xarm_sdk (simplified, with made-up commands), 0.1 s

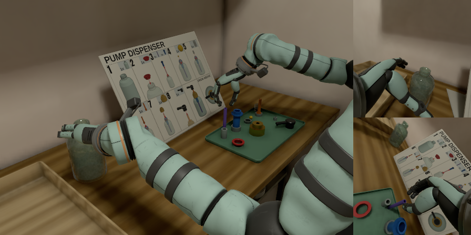R 498 -136 120, 0 0 -100, 87 49 0, 22, tips 13 22 104, 20 57 106, 5 57 105. L 595 286 160, 59 -59 -55, -76 -64 -13, 81, tips 13 28 92, 17 -106 92, 3 -107 94. Base. Camera 44 629 513, 58 -68 -45, -76 -64 -2
right.set_servo_cartesian([498.0, -136.2, 119.6, 179.7, 0.0, 119.4])
right.set_gripper_position(234)
right.move_thumb(12.9, 22.1, 104.2)
right.move_index(19.8, 56.7, 105.6)
right.move_middle(5.2, 56.9, 105.3)
left.set_servo_cartesian([595.4, 286.3, 160.2, -167.0, -55.6, -60.4])
left.set_gripper_position(850)
left.move_thumb(12.6, 28.3, 91.9)
left.move_index(17.4, -106.3, 92.1)
left.move_middle(3.3, -107.0, 93.8)
base.move(0.0, 0.0, 0.0)

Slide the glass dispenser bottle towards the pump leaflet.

right.set_servo_cartesian([498.0, -136.2, 120.0, 179.7, -0.1, 119.4])
right.set_gripper_position(238)
right.move_thumb(12.8, 21.5, 104.6)
right.move_index(19.8, 56.9, 105.6)
right.move_middle(5.2, 57.1, 105.4)
left.set_servo_cartesian([606.0, 295.1, 136.2, -168.0, -63.5, -54.8])
left.move_thumb(12.8, 28.5, 91.7)
left.move_index(17.3, -106.3, 92.1)
left.move_middle(3.3, -106.4, 93.7)
base.move(0.2, 0.1, 0.0)
